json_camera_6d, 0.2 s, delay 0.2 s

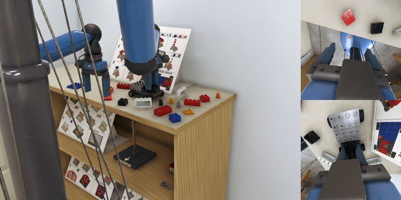R 5 -59 1265, 2 93 36, 63 -29 72, 30. L -211 -36 1191, 3 93 36, 81 19 -56, 94. Base. Camera 458, -3 -93 -36
{"right": {"position": [0.005, -0.059, 1.265], "rotation": [-0.772, -0.213, 0.598, 0.635, -0.291, 0.716], "gripper": 0.030}, "left": {"position": [-0.211, -0.036, 1.191], "rotation": [0.590, -0.308, 0.747, 0.807, 0.192, -0.558], "gripper": 0.094}, "base": [0.000, 0.000, 0.000]}

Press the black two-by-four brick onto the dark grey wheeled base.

{"right": {"position": [0.005, -0.057, 1.267], "rotation": [-0.772, -0.213, 0.598, 0.635, -0.291, 0.716], "gripper": 0.000}, "left": {"position": [-0.211, -0.036, 1.191], "rotation": [0.590, -0.308, 0.747, 0.807, 0.192, -0.558], "gripper": 0.094}, "base": [0.000, 0.000, 0.000]}
